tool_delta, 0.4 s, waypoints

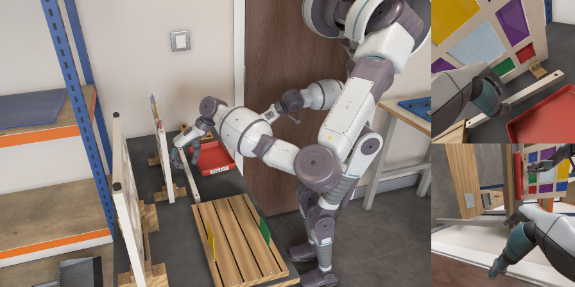R 160 794 1412, -45 69 57, -78 1 -62, 119, tips 21 -14 152, 30 130 154, 6 130 154. L -140 725 1040, 1 100 1, 96 -1 27, 31, tips 22 -32 153, 30 -84 155, 6 -84 154. Base. Camera 774, -2 53 85, 100 4 0

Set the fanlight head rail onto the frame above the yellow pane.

R499500500500500500500t500500500i500500500m500500500 L500498542501500500499t500500500m500500501 B500500500
